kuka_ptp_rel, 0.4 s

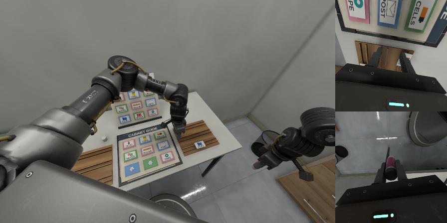R joints 104 50 -121 126 -68 -4 118, 410 -330 104, 0 0 -100, -71 71 0, 25. L joints 92 8 -114 93 -64 3 116, 494 70 50, -4 -3 -100, 86 52 -5, 49. Torso joints 748. Base. Head 16 47. Camera 127 22 639, 66 19 -73, 28 -96 0

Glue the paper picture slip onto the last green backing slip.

R: PTP_REL {A1 0.06, A2 -0.04, A3 0.02, A4 0.21, A5 -0.05, A6 -0.05, A7 0.23}
R: GRIP(0.0)
L: PTP_REL {A1 -2.00, A2 -4.06, A3 -2.54, A4 -14.22, A5 0.83, A6 3.47, A7 -9.84}
